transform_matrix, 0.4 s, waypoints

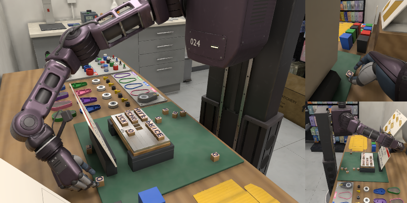R 439 -59 42, -63 1 -77, 24 96 -17, 13, tips 13 22 105, 12 58 106, 5 36 63, -8 34 56, -18 33 50. Base. Camera 610 380 491, -57 -68 -46, -77 64 0
matrix: -0.737 0.236 -0.633 0.439 0.294 0.956 0.015 -0.059 0.609 -0.175 -0.774 0.042; gripper: 0.013; thumb: 0.013 0.022 0.105; index: 0.012 0.058 0.106; middle: 0.005 0.036 0.063; ring: -0.008 0.034 0.056; little: -0.018 0.033 0.050
base: 0.000 0.000 0.000

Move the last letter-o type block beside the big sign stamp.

matrix: -0.738 0.231 -0.634 0.427 0.289 0.957 0.012 -0.059 0.609 -0.175 -0.773 0.027; index: 0.013 0.058 0.106; little: -0.018 0.033 0.049
